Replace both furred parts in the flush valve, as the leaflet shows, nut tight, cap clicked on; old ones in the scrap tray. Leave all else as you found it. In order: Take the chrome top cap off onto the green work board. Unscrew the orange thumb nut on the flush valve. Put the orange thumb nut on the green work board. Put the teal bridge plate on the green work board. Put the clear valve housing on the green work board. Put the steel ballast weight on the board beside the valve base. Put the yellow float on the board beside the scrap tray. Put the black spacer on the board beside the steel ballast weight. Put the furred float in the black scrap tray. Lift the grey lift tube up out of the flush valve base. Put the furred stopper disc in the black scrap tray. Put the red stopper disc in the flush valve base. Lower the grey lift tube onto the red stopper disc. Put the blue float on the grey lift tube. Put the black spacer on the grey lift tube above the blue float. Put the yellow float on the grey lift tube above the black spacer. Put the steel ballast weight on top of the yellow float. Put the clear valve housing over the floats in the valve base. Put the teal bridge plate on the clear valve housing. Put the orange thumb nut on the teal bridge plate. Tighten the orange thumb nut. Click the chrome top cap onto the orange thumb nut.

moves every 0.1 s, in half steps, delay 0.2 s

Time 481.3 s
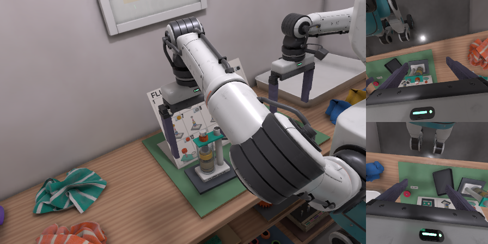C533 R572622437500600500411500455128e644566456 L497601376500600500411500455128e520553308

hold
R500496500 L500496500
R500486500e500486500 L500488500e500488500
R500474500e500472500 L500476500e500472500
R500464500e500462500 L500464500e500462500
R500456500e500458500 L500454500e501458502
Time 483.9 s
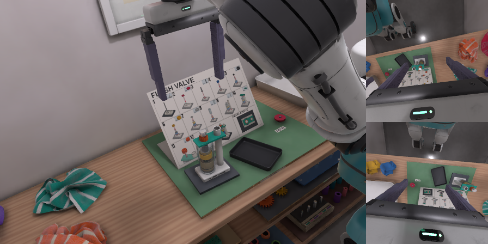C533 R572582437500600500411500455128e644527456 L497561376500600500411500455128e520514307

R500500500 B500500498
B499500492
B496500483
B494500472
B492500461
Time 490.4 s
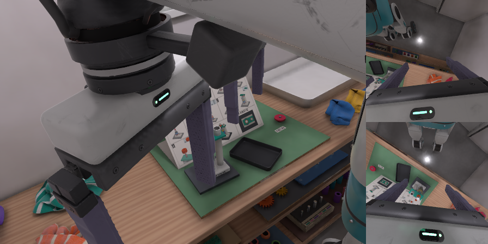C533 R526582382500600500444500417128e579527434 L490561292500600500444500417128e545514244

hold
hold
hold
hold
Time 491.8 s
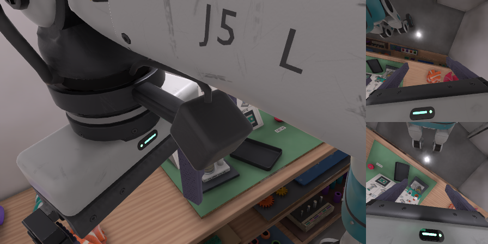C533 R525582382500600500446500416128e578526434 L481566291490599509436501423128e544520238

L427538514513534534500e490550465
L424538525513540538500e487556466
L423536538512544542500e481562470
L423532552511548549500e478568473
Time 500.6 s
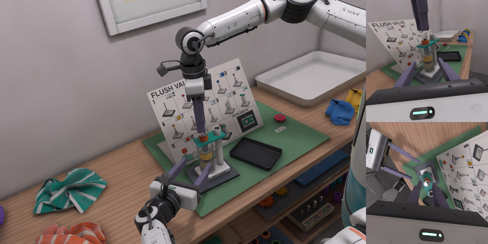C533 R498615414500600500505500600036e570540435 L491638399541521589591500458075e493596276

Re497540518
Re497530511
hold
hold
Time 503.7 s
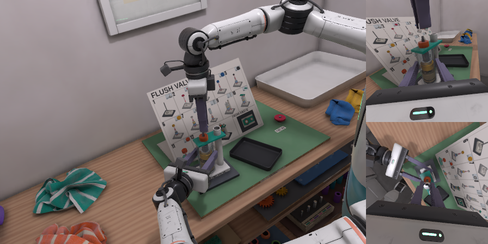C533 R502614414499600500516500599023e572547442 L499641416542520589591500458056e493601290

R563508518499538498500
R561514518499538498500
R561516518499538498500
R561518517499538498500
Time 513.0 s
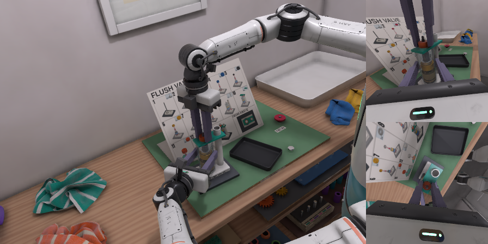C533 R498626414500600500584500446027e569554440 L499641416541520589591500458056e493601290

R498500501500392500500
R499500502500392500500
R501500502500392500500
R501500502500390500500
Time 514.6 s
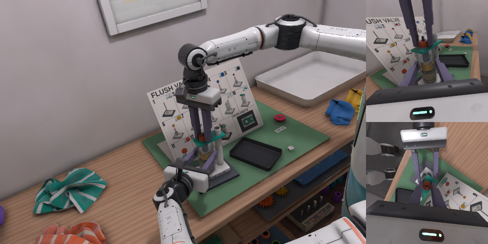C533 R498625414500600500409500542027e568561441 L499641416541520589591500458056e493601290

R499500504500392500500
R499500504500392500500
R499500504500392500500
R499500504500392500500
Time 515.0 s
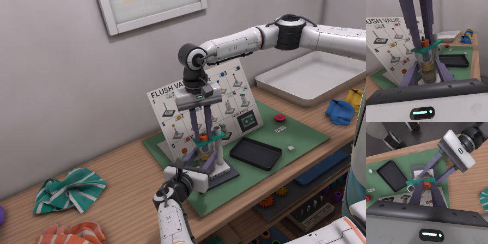C533 R498625414500600500407500462027e568561441 L499641416541520589591500458056e493601290

R499500504500392500500
R497500505500392500500
R497500505500392500500
R497500503500398500500
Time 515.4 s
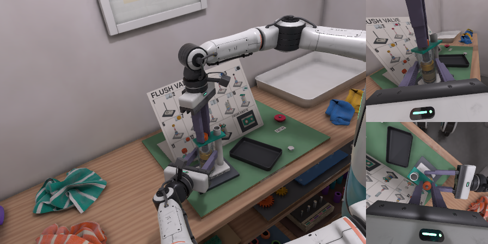C533 R498625414500600500474500403027e568562442 L499641416541520589591500458056e493601290

R497500503500436500500
hold
hold
hold
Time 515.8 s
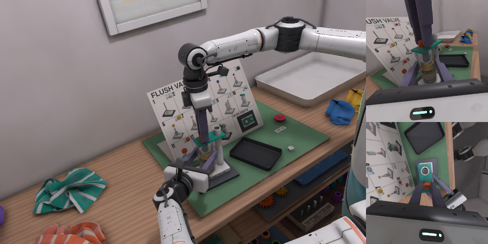C533 R498625414500600500522500403027e568562442 L499641416541520589591500458056e493601290

R499500502500500500510
hold
hold
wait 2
R498502501
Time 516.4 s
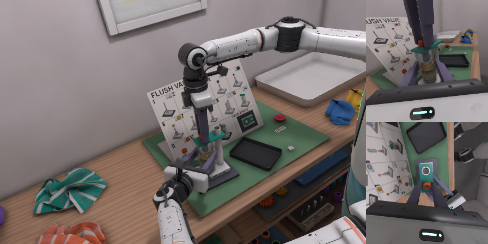C533 R498625414500600500523500403037e568562442 L499641416541520589591500458056e493601290

R498502501500524500500
R498502501500566500500
R500502500500594500500
R500502500500602500500
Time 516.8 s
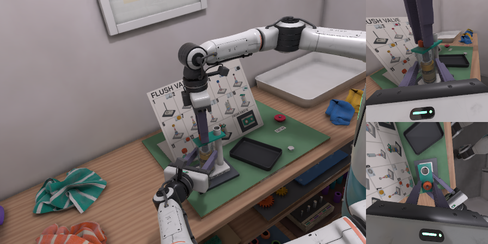C533 R498625414500600501490501400037e568562442 L499641416541520589591500458056e493601290

R498502501500604500500
R498500501498604501500
R498500501498604501500
R498502501500604500500
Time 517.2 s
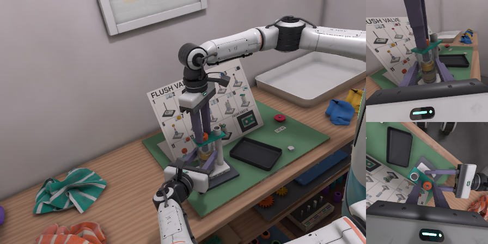C533 R498625414500600500430500429037e568561442 L499641416541520589591500458056e493601290

R498502501499602498500e501488498
R498500501499602498500
R499500502500604500500
R500502500500604500500
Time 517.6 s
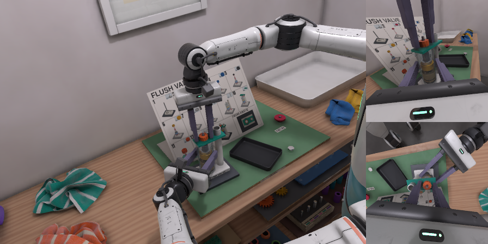C533 R498625414500600500400500499037e568560441 L499641416541520589591500458056e493601290

R500502500500604500500
R498502501500604500500
R498500501500604500500
R498500501500604500500
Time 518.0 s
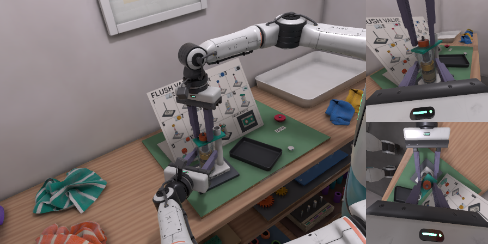C533 R498625414500600500429500570037e568559441 L499641416541520589591500458056e493601290

R498500501500602500500
R498502501500602500500
R499502502500604500500
R501502502500604500500
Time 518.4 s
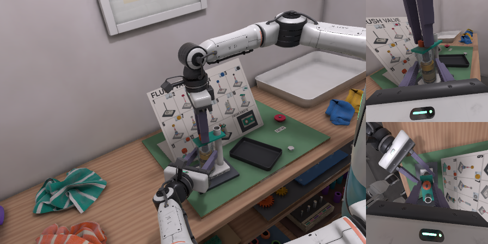C533 R498625414500600500509500600037e568558441 L499641416541520589591500458056e493601290

R500500500500604500500
R498500501500604500500
R498502501500604500500
R498502501500604500500
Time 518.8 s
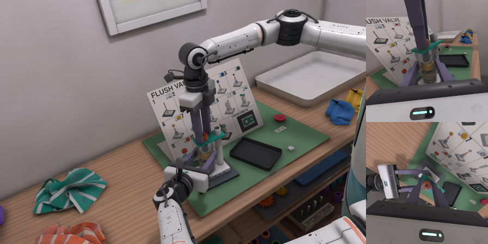C533 R498625414500600500570500571037e569556441 L499641416541520589591500458056e493601290

R498500501499604498500
R498500501499602498500
R501502502500602500500
R500502500500604500500e504486499
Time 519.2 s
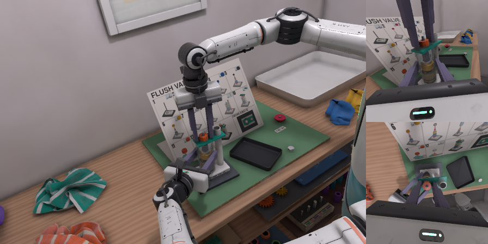C533 R498625414500600500600500501037e568555440 L499641416541520589591500458056e493601290

R498502501500604500500
R498500501500604500500
R498502501500580500500
R499502502500538500500
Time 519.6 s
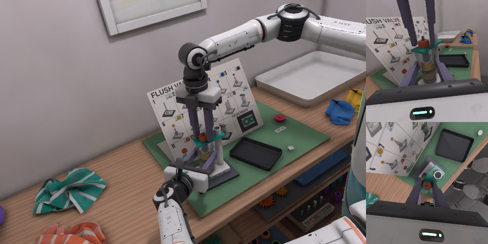C533 R498625414500600500571500430037e569552440 L499641416541520589591500458056e493601290

hold
hold
R500500500499500498463
hold
hold
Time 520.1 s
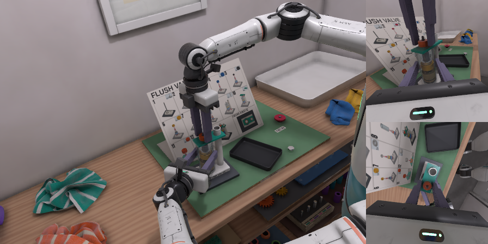C533 R498625414500600500558501419037e569552440 L499641416541520589591500458056e493601290

R498502501
hold
hold
R496502501500476500500
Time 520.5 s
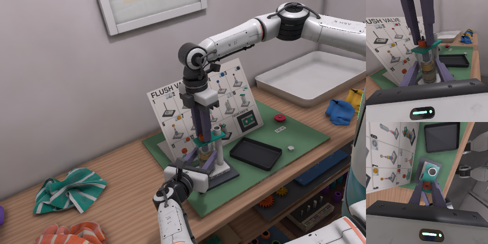C533 R498625414500600500558500419028e569552440 L499641416541520589591500458056e493601290

R496502501501434502500
R498502501499406502500
R498502501498396501500
R498502501500396500500
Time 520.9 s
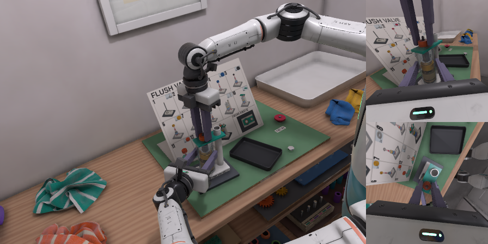C533 R498625414500600500581500442028e569553440 L499641416541520589591500458056e493601290

R498502501498396501500
R498502501498396501500
R500502500500396500500
R500502500500396500500
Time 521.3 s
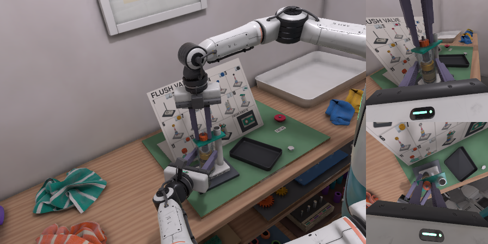C533 R498625414500600500599500516028e568555441 L499641416541520589591500458056e493601290

R500502500498396501500
R501502502498396501500
R501502502498394501500
R501502502498396501500
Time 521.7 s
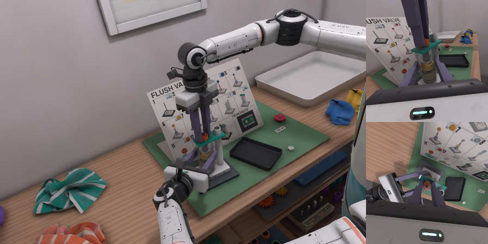C533 R498625414500600500558500581028e568557441 L499641416541520589591500458056e493601290

R501502502500396500500
R502502501500396500500
R501502504498396501500
R501502504499396498500
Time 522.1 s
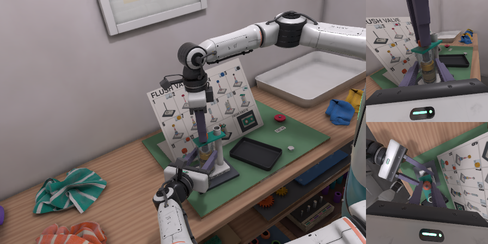C533 R498624414500600500483499599028e568559441 L499641416541520589591500458056e493601290

R501502504500396500500
R501502504500396500500
R501502504499396498500
R502502506499396498500
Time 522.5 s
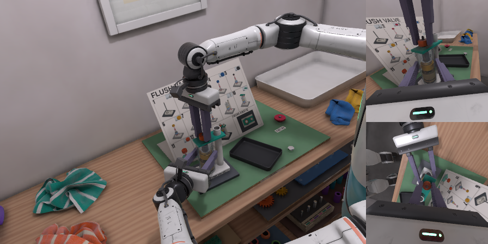C533 R498624414500600500413500549028e568560441 L499641416541520589591500458056e493601290

R500502506500396500500
R500502506500396500500
R500502506500396500500
R499502504500396500500e500496500
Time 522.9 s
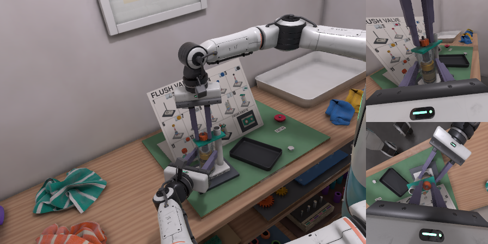C533 R498624414500600500402500482028e568561442 L499641416541520589591500458056e493601290

R499502504500396500500
R497502505500396500500
R497502505500398500500
R497502505500398500500
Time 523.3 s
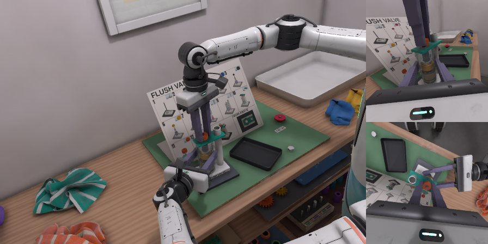C533 R498624414500600500444500417028e568561442 L499641416541520589591500458056e493601290

R497502505500396500500
R497502503501418502500
R497502503500462500500
R497502503500490500500
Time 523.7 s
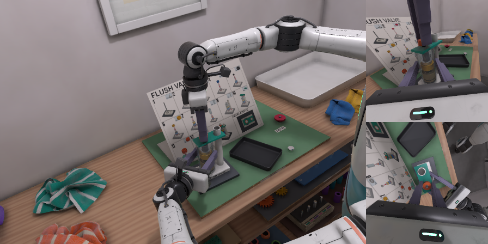C533 R499624414500600500516500401028e568562442 L499641416541520589591500458056e493601290

hold
hold
R497502503500502500510
hold
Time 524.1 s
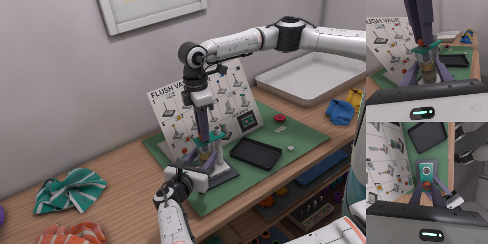C533 R499624414500600500526500404028e568562442 L499641416541520589591500458056e493601290

hold
hold
R500500500500524500500
R500500500500566500500
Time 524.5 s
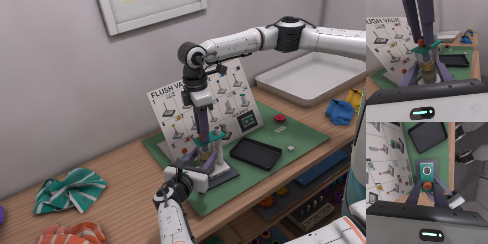C533 R498624414500600500526500403038e568562442 L499641416541520589591500458056e493601290

R498502501500594500500
R498502501500604500500
R498500501500606500500
R500500500500604500500
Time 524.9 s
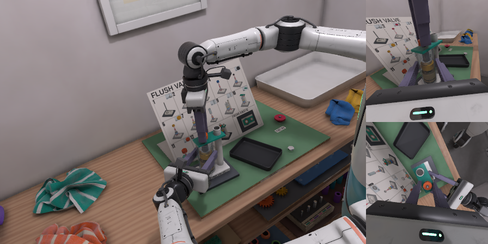C533 R498624414500600500465500406038e568561442 L499641416541520589591500458056e493601290

R500502500500604500500
R498502501500604500500
R498500501500604500500
R498500501498604501500
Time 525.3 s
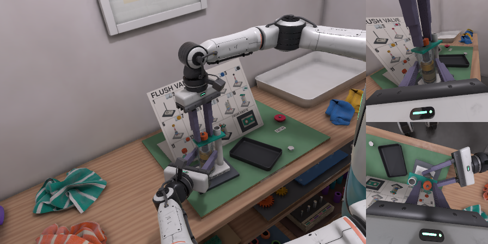C533 R498624414500600501409500459038e568561442 L499641416541520589591500458056e493601290

R498502501498604501500
R499502502500604500500e499488498
R498500501500604500500
R500500500500606500500
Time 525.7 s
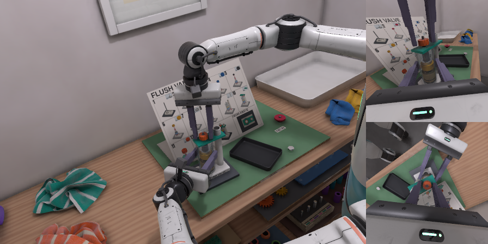C533 R498624414500600500407500536038e568559442 L499641416541520589591500458056e493601290

R498502501499606498500
R498502501499604498500
R498502501500604500500
R500500500501604502500
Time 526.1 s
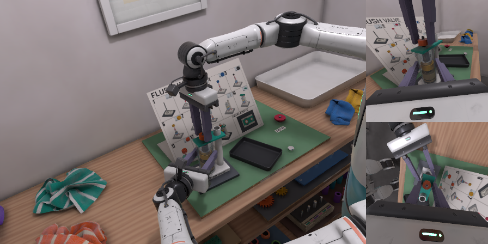C533 R498624414501600500460500592038e568558441 L499641416541520589591500458056e493601290

R500500500500604500500
R499502502500604500500
R498502501500604500500
R498502501500604500500
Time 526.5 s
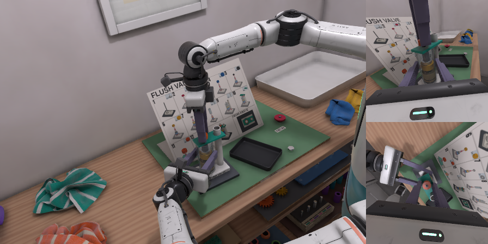C533 R498624414500600500537500593038e568557441 L499641416541520589591500458056e493601290

R498500501500604500500
R498500501500604500500
R500502500499604498500
R500502500498604499500
